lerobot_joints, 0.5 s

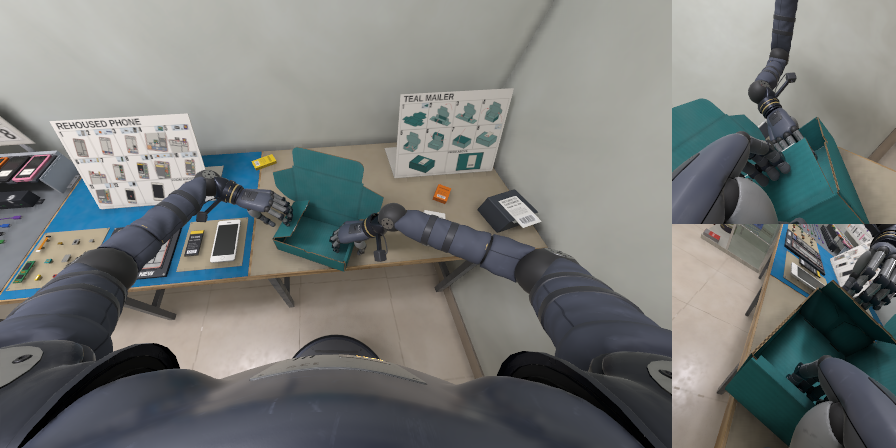R joints 44 32 -76 92 70 -46 -30, 446 -33 839, -1 -1 -100, 18 98 -1, 57, tips 15 10 124, 21 82 125, 4 84 125, -13 83 122, -28 86 109. L joints 41 39 -50 63 124 -82 -101, 496 185 922, -9 -48 -87, 17 85 -49, 49, tips 15 -15 124, 21 -79 125, 4 -80 125, -12 -80 122, -28 -81 109. Torso joints 810. Base. Head 1 57. Camera 116 2 1508, 54 1 -84, 2 -100 0
{"right_j1.pos": 44.2, "right_j2.pos": 32.4, "right_j3.pos": -76.4, "right_j4.pos": 91.6, "right_j5.pos": 69.8, "right_j6.pos": -46.1, "right_j7.pos": -29.9, "right_grip.pos": 60, "right_thumb_x.pos": 15.1, "right_thumb_y.pos": 10.4, "right_thumb_z.pos": 124.0, "right_index_x.pos": 21.1, "right_index_y.pos": 82.3, "right_index_z.pos": 125.1, "right_middle_x.pos": 3.8, "right_middle_y.pos": 83.6, "right_middle_z.pos": 124.9, "right_ring_x.pos": -12.6, "right_ring_y.pos": 83.5, "right_ring_z.pos": 121.7, "right_little_x.pos": -28.0, "right_little_y.pos": 85.9, "right_little_z.pos": 109.0, "left_j1.pos": 41.1, "left_j2.pos": 39.2, "left_j3.pos": -50.2, "left_j4.pos": 62.6, "left_j5.pos": 123.7, "left_j6.pos": -82.3, "left_j7.pos": -100.9, "left_grip.pos": 51, "left_thumb_x.pos": 15.0, "left_thumb_y.pos": -15.2, "left_thumb_z.pos": 124.1, "left_index_x.pos": 21.4, "left_index_y.pos": -79.3, "left_index_z.pos": 125.3, "left_middle_x.pos": 3.8, "left_middle_y.pos": -79.9, "left_middle_z.pos": 125.2, "left_ring_x.pos": -12.2, "left_ring_y.pos": -79.7, "left_ring_z.pos": 121.5, "left_little_x.pos": -27.5, "left_little_y.pos": -81.4, "left_little_z.pos": 109.5, "t1.pos": 809.6, "forward.pos": 0.0, "left.pos": 0.0, "turn_left.pos": 0.0, "pan.pos": 1.1, "tilt.pos": 57.3}

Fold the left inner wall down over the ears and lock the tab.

{"right_j1.pos": 44.3, "right_j2.pos": 31.3, "right_j3.pos": -77.3, "right_j4.pos": 89.2, "right_j5.pos": 69.6, "right_j6.pos": -47.3, "right_j7.pos": -30.1, "right_grip.pos": 65, "right_thumb_x.pos": 14.6, "right_thumb_y.pos": 10.6, "right_thumb_z.pos": 123.8, "right_index_x.pos": 21.2, "right_index_y.pos": 82.8, "right_index_z.pos": 124.6, "right_middle_x.pos": 2.9, "right_middle_y.pos": 92.3, "right_middle_z.pos": 128.2, "right_ring_x.pos": -12.6, "right_ring_y.pos": 83.7, "right_ring_z.pos": 121.7, "right_little_x.pos": -28.0, "right_little_y.pos": 86.0, "right_little_z.pos": 109.0, "left_j1.pos": 44.4, "left_j2.pos": 35.1, "left_j3.pos": -54.8, "left_j4.pos": 60.8, "left_j5.pos": 115.5, "left_j6.pos": -81.8, "left_j7.pos": -100.7, "left_grip.pos": 33, "left_thumb_x.pos": 15.0, "left_thumb_y.pos": -22.9, "left_thumb_z.pos": 124.1, "left_index_x.pos": 20.4, "left_index_y.pos": -75.7, "left_index_z.pos": 125.3, "left_middle_x.pos": 4.0, "left_middle_y.pos": -76.7, "left_middle_z.pos": 124.9, "left_ring_x.pos": -12.2, "left_ring_y.pos": -73.9, "left_ring_z.pos": 121.6, "left_little_x.pos": -27.5, "left_little_y.pos": -76.2, "left_little_z.pos": 109.4, "t1.pos": 808.7, "forward.pos": 0.0, "left.pos": 0.0, "turn_left.pos": 0.0, "pan.pos": 0.9, "tilt.pos": 57.2}
